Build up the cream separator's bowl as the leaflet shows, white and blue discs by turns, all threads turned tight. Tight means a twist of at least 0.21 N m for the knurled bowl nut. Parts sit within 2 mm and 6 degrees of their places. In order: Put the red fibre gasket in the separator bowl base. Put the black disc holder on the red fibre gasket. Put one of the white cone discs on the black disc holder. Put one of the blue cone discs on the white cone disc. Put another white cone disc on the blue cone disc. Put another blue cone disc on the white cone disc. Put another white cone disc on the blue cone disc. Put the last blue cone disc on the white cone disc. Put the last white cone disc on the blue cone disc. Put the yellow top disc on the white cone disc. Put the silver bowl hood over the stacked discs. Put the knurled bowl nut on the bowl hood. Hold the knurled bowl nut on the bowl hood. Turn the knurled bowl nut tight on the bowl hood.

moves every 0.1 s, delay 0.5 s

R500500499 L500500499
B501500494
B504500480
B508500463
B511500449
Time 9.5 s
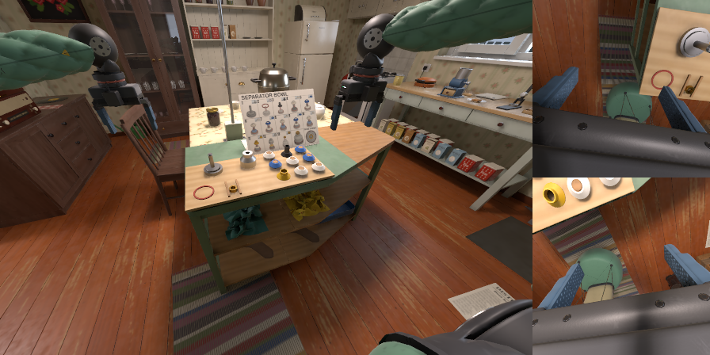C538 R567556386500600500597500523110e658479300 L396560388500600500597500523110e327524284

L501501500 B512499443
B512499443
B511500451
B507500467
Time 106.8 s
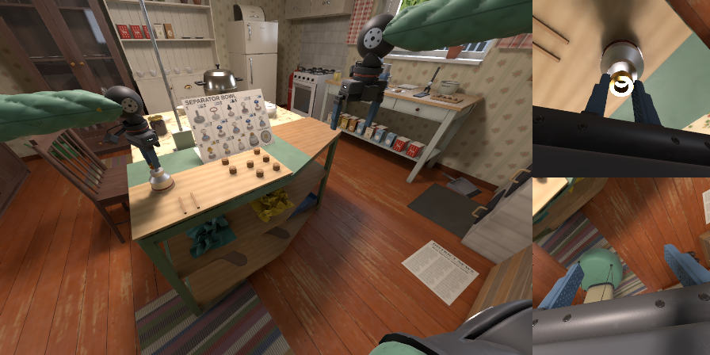C538 R567556386500600500597500523110e658479300 L399592386500600498415501553031e326531285

L501496500487500504500
L501499500491500504500
L500501499495500502500
hold
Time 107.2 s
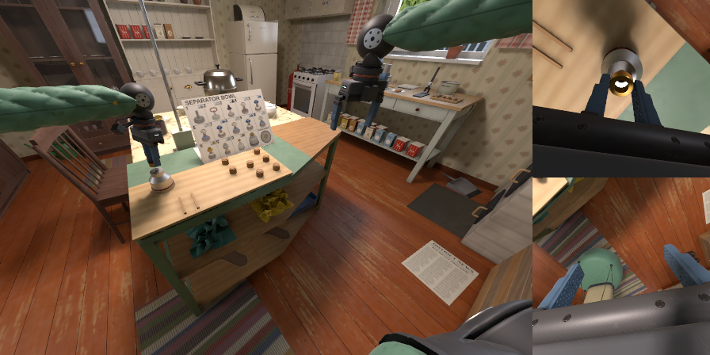C538 R567556386500600500597500523110e658479300 L399591386492597477415506552031e333527295

hold
hold
hold
hold
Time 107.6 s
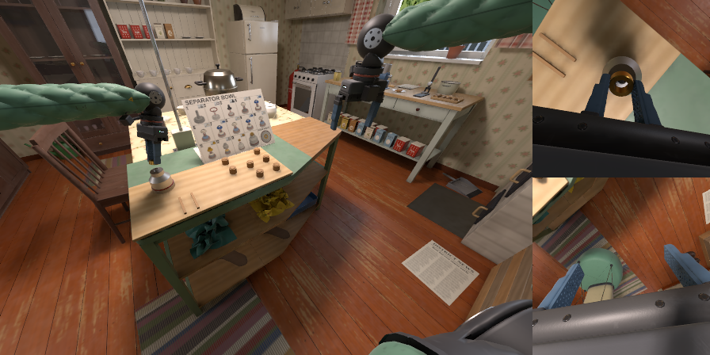C538 R567556386500600500597500523110e658479300 L400590387488592463414509551031e338525302

L499501499
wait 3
L499501498504500499500
L499502498508500498500
L499503497512500497500
L499503497515500496500
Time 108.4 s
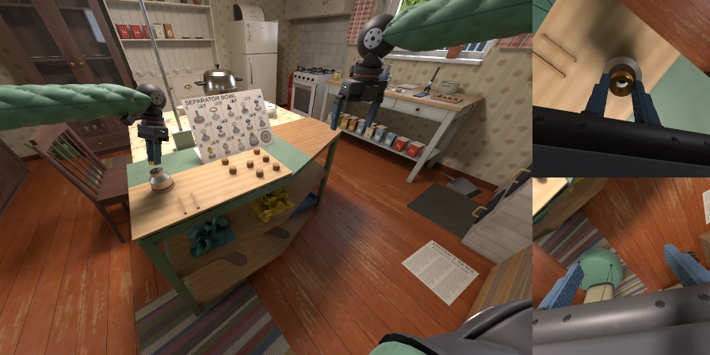C538 R567556386500600500597500523110e658480300 L400590387488592463414509551031e338526302

L499503497516500495500
L499503498516500495500
L499504498512500497500
L499504498508500498500
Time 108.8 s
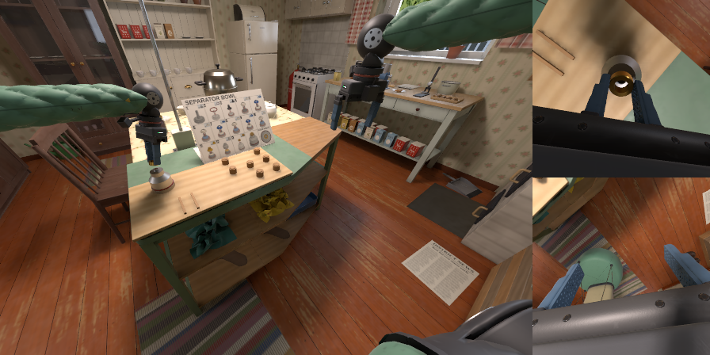C538 R567556386500600500597500523110e658480300 L399591386490596472415506552031e335526297

hold
L500501499501500499500
hold
hold
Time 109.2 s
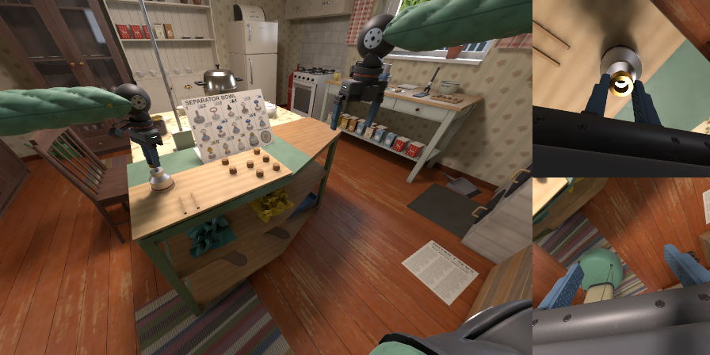C538 R567556386500600500597500523110e658480300 L399592386496600494415500553031e328529288

L500499499497500501500
L500497500492500502500e511492515
L501496501488500503500
L501494502485500504500
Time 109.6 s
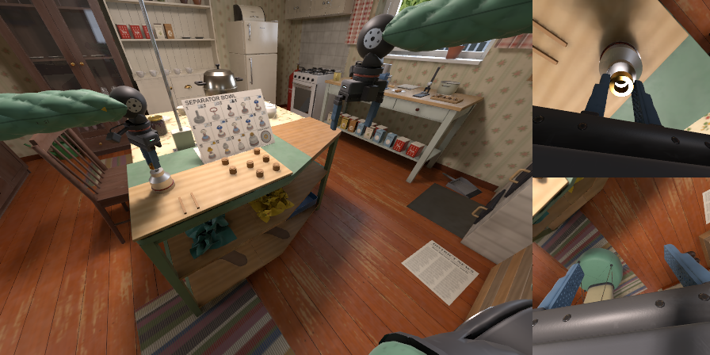C538 R567556386500600500597500523110e658480300 L399593386497600497415499553031e326530286

L501495501485500505500
L501494501485500504500
L501496501488500503500
L500499500492500502500
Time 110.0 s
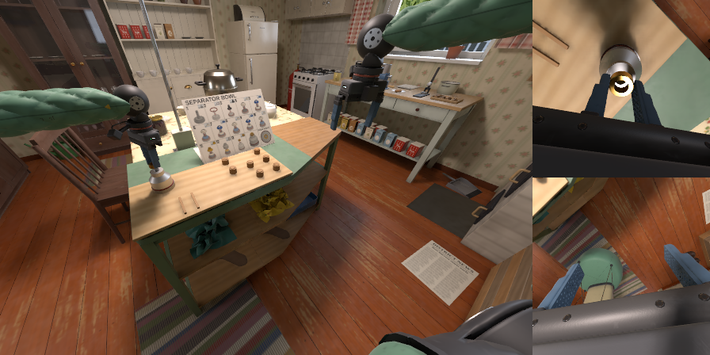C538 R567556386500600500597500523110e658479300 L399592386495599487415502552031e330528291

L499501499496500502500
hold
hold
hold
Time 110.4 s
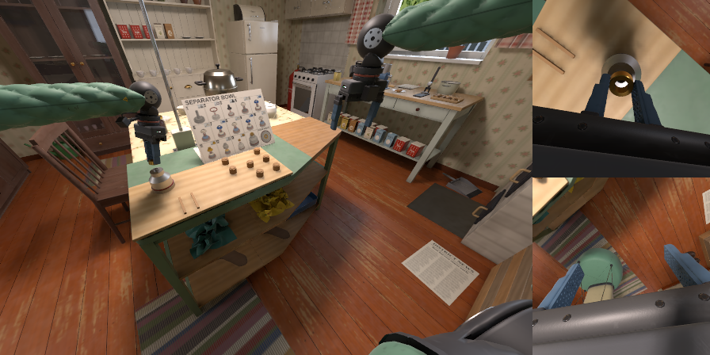C538 R567556386500600500597500523110e658479300 L400589387489594466415509551031e337526300

L500504499
L500507499
L500508499
L499506499
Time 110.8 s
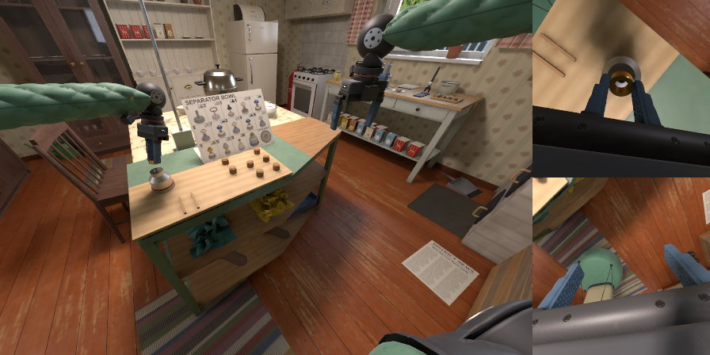C538 R567556386500600500597500523110e658479300 L400590387488592463414509551031e338525302

hold
hold
hold
L500500499
L500500499500500499510
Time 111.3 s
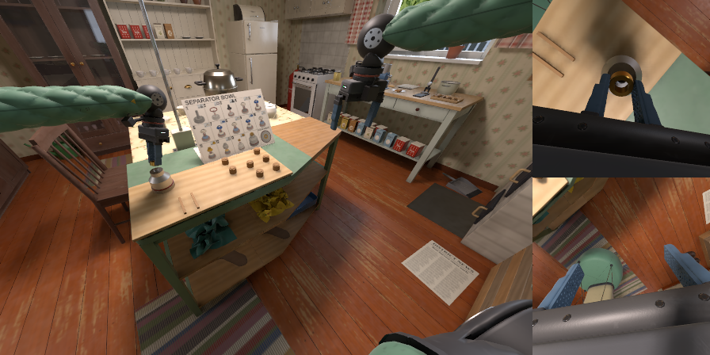C538 R567556386500600500597500523110e658480300 L400592387488592463414509551031e338527302

hold
hold
hold
L500501499501500500500
L500502498503500499500
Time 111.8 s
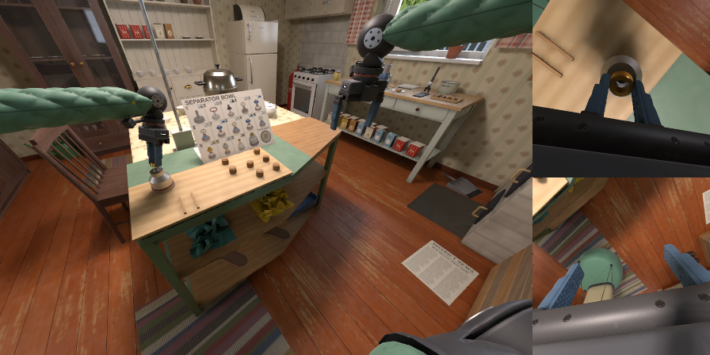C538 R567556386500600500597500523110e658479300 L400592387488592463414509551031e338527302

L499502498506500498500
L498503498507500498500
L499503498508500498500
L499503498508499498500
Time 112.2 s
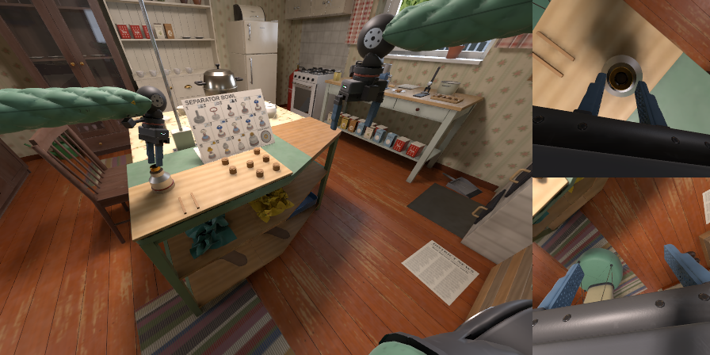C538 R567556386500600500597500523110e658479300 L400592387489592463414510551041e338527302

L500502498508499497500
L499502498507500497500
L499503498507500497500e493501490
L499503498508499498500
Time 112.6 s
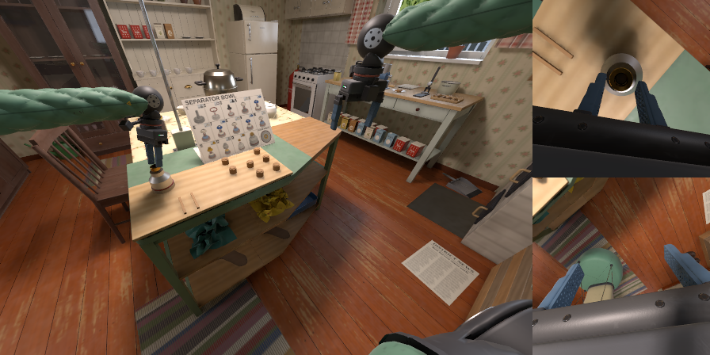C538 R567556386500600500597500523110e658480300 L399593387490595471415507552041e335528298

L499502498508499498500
L500502498507500497500
L499503498507500497500
L499503498507500498500
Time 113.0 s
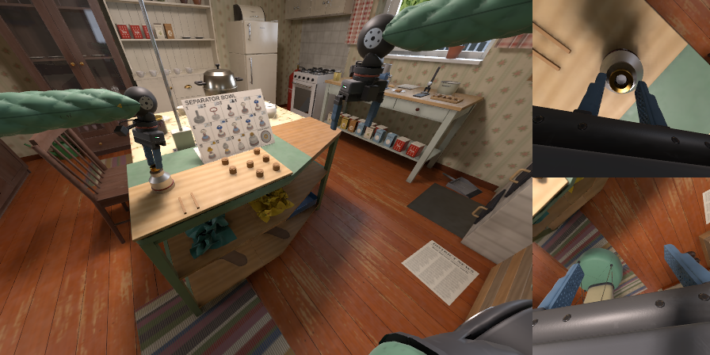C538 R567556386500600500597500523110e658480300 L399594386494598481415505552041e331529293

L499502498507500498500
hold
hold
L501500500501500500500
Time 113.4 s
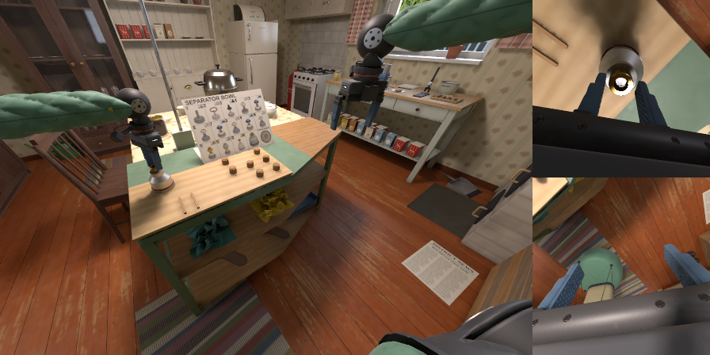C538 R567556386500600500597500523110e658480300 L399595386498600492414502552041e327530287

L501500499501500500481
L500500499
hold
hold
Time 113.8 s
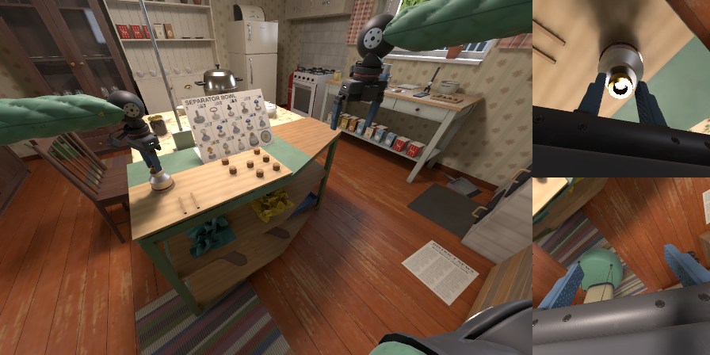C538 R567556386500600500597500523110e658479300 L399596386500600500414500552041e325531284

hold
hold
L499501499
L499502499
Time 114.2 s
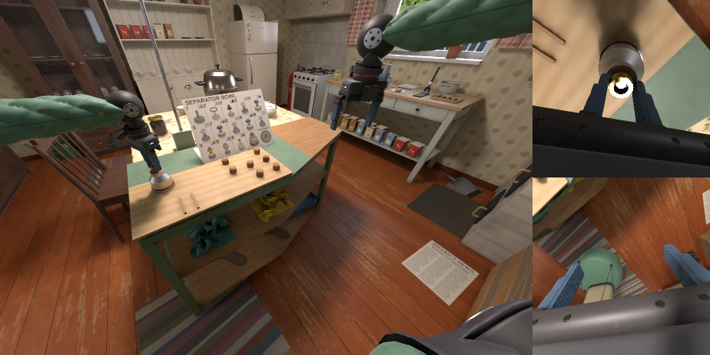C538 R567556386500600500597500523110e658479300 L399596386500600500414500552031e325532284

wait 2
L499502499500521500500
L499502499500542500500e501504503
L499502499500551500500
L499502499500553500500
L499502499500552500500e500505502
L500502499500552500500
L500502499500552501500
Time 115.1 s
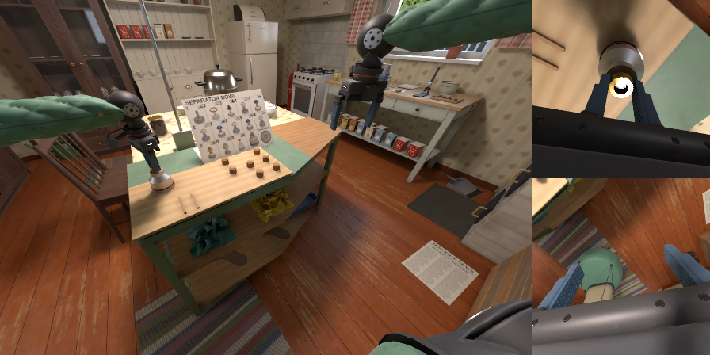C538 R567556386500600500597500523110e658479300 L399596386500600500433500574031e325532284

L499502499500552500500e500505502
L499502499500552500500
L499502499500552500500
L499502498500552500500e500503501
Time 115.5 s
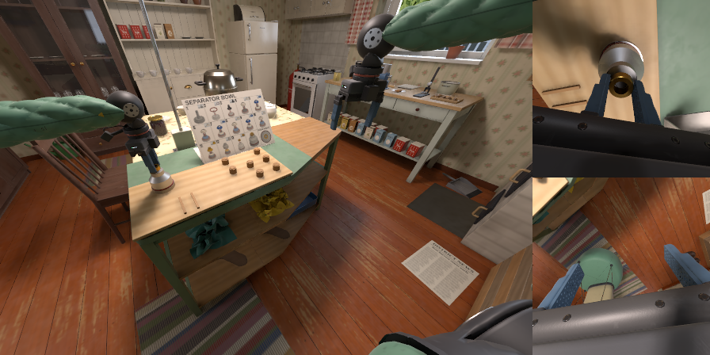C538 R567556386500600500597500523110e658479300 L399596386500600500503500600031e324535284

L499502498500551500500
L499501498500552500500
L499501498500553500500e501505503
L499501498500553500500
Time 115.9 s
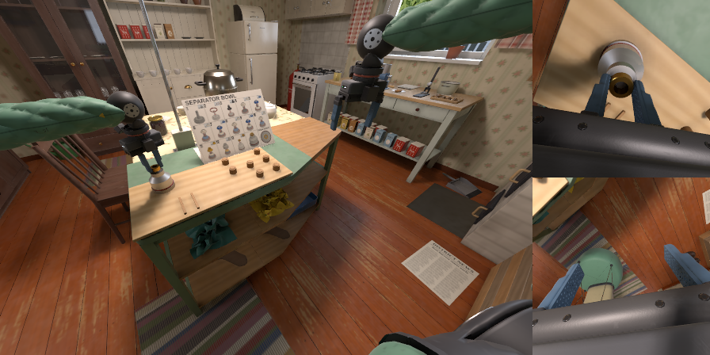C538 R567556386500600500597500523110e658480300 L399596386500600500572500569031e324537285

L499501498500548500500
L499501498500530500500
L499501498500512500500
hold
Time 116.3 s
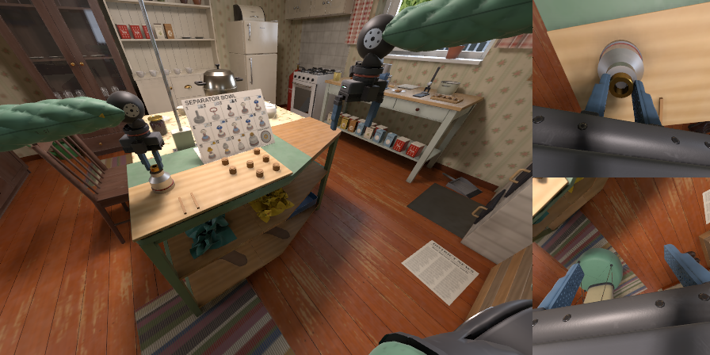C538 R567556386500600500597500523110e658480300 L399596386500600500600500500031e324538284

hold
L499501499500499500510
hold
hold
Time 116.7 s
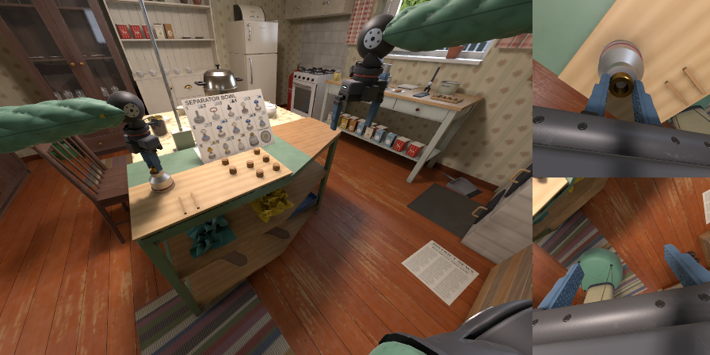C538 R567556386500600500597500523110e658480300 L399596386500600500590500456031e324540285

hold
L500501499500497500500e501496501
L500500499500478500500e502495502
L500500499500457500500
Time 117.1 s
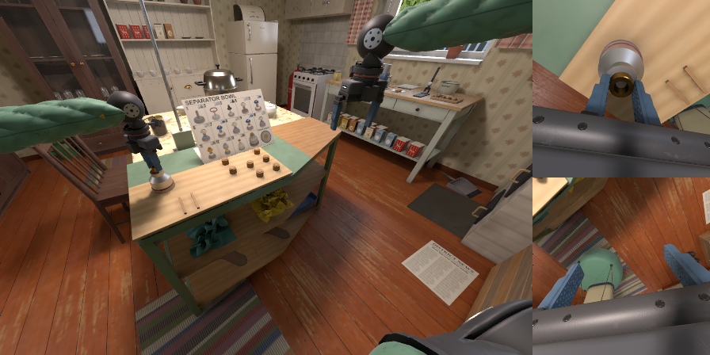C538 R567556386500600500597500523110e658480300 L399596386500600500590500456040e324540285

L500500499500447500500
L500500499500445500500e502495502
L500500499500445500500
L500500499500445500500
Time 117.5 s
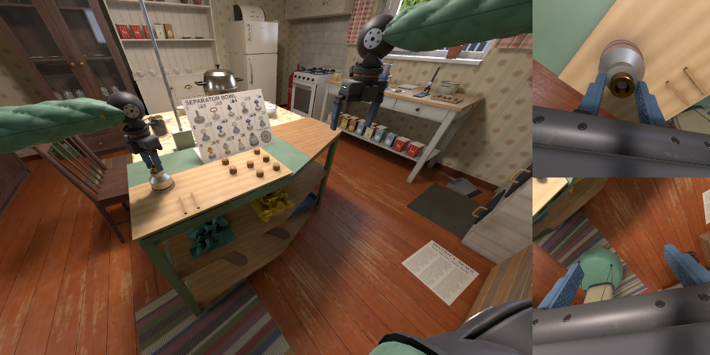C538 R567556386500600500597500523110e658480300 L399596386500600500595500468041e324539285

L500501499500445500500e501495501
L499501499500445500500
L500500499500446500500
L500500499500444500500e502496502
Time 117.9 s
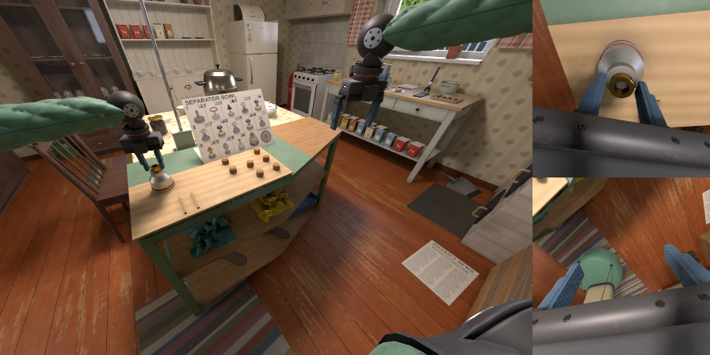C538 R567556386500600500597500523110e658479300 L399596386500600500589500545041e324537284

L500500499500444500500
L500500499500446500500e501494500
L500501499500445500500
L500500499501445500500e502494501
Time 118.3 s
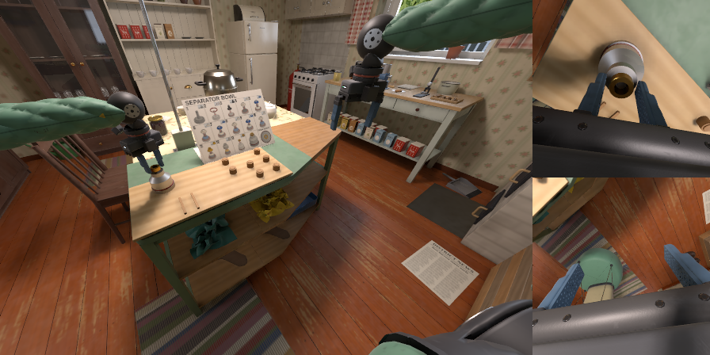C538 R567556386500600500597500523110e658480300 L399596386500600500528500596041e324536285

L500501499501445500500
L500500499500445500500
L500500499500445500500e502494502
L500500499500445500500
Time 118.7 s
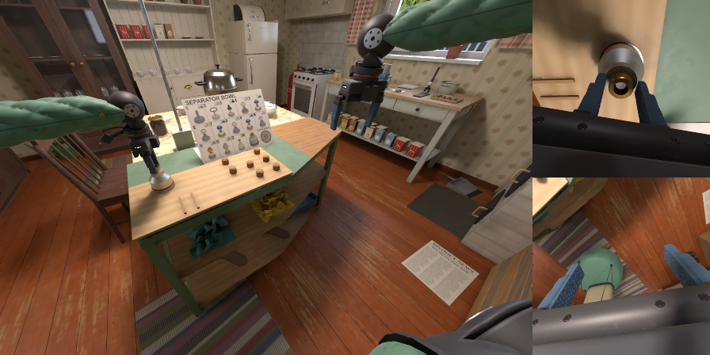C538 R567556386500600500597500523110e658479300 L399596386500600500449500586041e325533284

L500500499500446500500e502493501
L500501499500446500500
L500500499500445500500e502494501
L500500499500444500500
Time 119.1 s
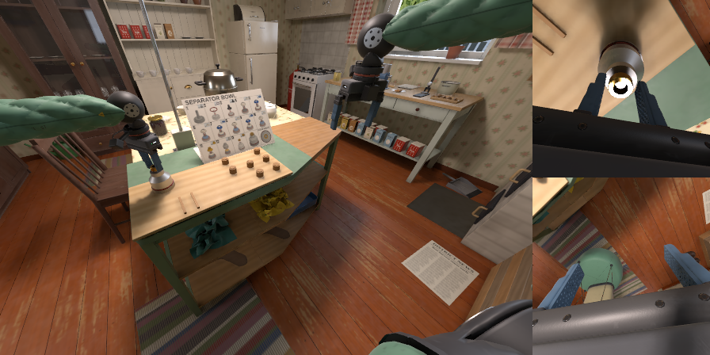C538 R567556386500600500597500523110e658479300 L399596386500600500402500521041e325531284

L500500499500446500500e503493502
L500500499500445500500
L499500499500445500500
L499500499500445500500e503493502
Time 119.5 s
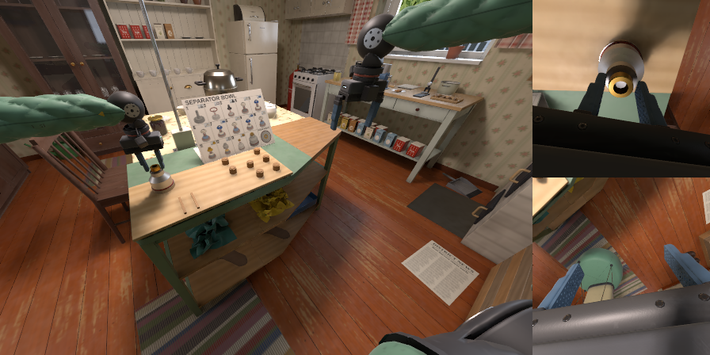C538 R567556386500600500597500523110e658479300 L399596386500600500418500443041e326528284

L500500499500445500500
L500500499500448500500
L500501499500467500500e502494501
L500500499500488500500
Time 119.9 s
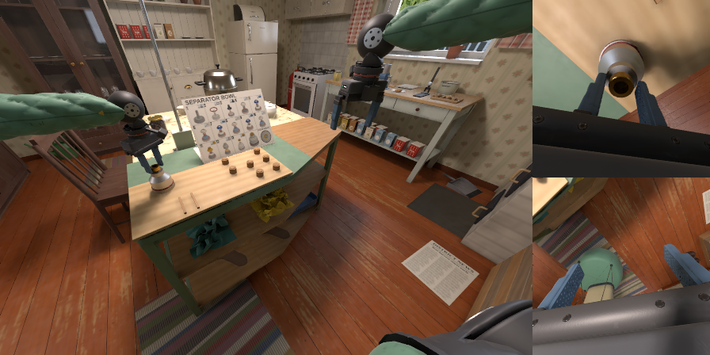C538 R567556386500600500597500523110e658479300 L399596386500600500484500401041e326526284

L500500499
L500501499500500500481
hold
hold
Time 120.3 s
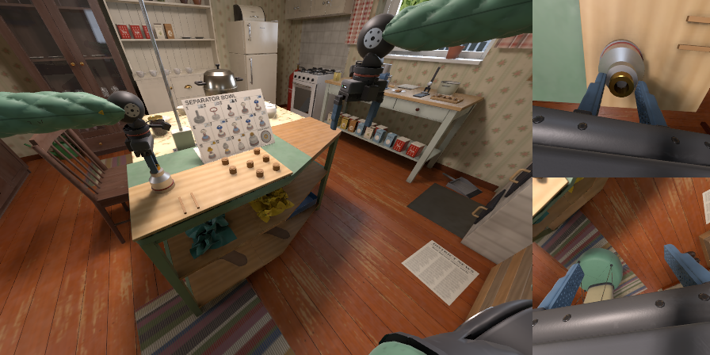C538 R567556386500600500597500523110e658479300 L399596386500600500550500413041e327523284

hold
L499501499500504500500
L499501499500523500500
L500501499500543500500
